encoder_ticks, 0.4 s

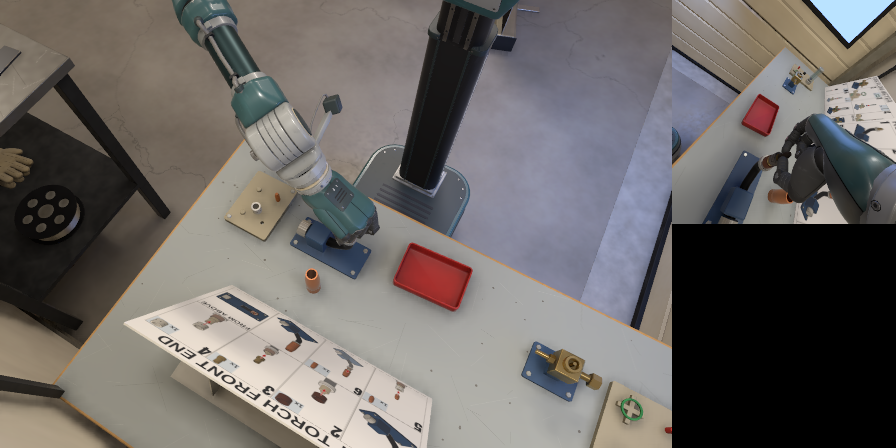R joints 91 33 -104 95 111 -45 -37, 512 35 153, 0 0 -100, 3 100 0, 1, tips 18 35 106, 19 55 108, 7 45 63, -10 43 55, -22 42 50. Torso joints 773. Camera 801 180 863, -36 -21 -91, -50 86 -1
3081,2422,870,3127,3316,1535,1623,1,18,35,106,19,55,108,7,45,63,-10,43,55,-22,42,50,773

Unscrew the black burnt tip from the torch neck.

3003,2278,987,2870,3452,1127,1035,0,18,38,104,20,49,105,7,45,63,-10,43,57,-21,41,51,775
